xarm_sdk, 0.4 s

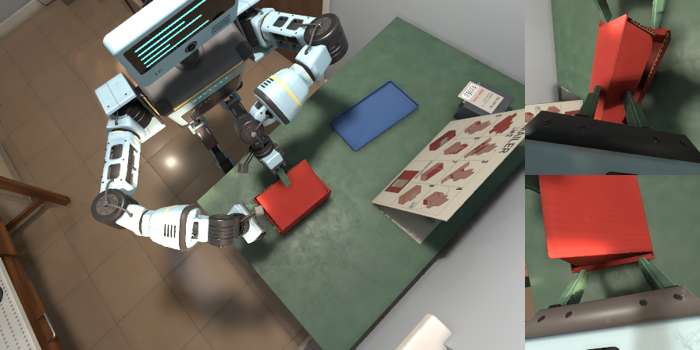R 579 -114 88, -1 49 -87, 100 5 1, 90. L 533 10 146, 56 2 -83, -83 -3 -56, 42. Base. Camera 797 -93 966, -36 7 -93, 58 80 -16
right.set_servo_cartesian([579.5, -114.1, 87.7, 179.2, -29.3, 93.3])
right.set_gripper_position(693)
left.set_servo_cartesian([533.4, 10.3, 146.4, -145.9, -0.1, -87.7])
left.set_gripper_position(321)
base.move(0.0, 0.0, 0.0)

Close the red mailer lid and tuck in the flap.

right.set_servo_cartesian([579.1, -114.5, 82.0, 180.0, -28.7, 93.0])
right.set_gripper_position(695)
left.set_servo_cartesian([525.1, 10.0, 119.7, -134.4, 0.1, -87.3])
left.set_gripper_position(344)
